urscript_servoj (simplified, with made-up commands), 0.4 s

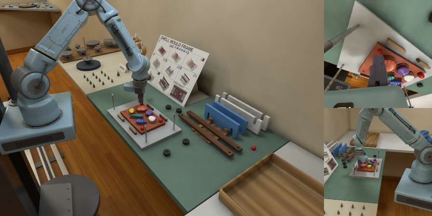R joints -27 44 -38 117 38 42 64, 508 -8 66, -1 1 -100, 87 -50 -1, 0. Torso joints 510. Base. Camera 265 -961 657, 29 78 -55, 94 -35 0
servoj([-0.4645, 0.7759, -0.6599, 2.0492, 0.6650, 0.7243, 1.1088])
rq_move(255)
set_torso([0.510])
set_base([0.000, 0.000, 0.0000])

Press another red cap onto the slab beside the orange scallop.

servoj([-0.4509, 0.7962, -0.6414, 2.0459, 0.6906, 0.7068, 1.0975])
set_base([0.000, 0.000, 0.0001])
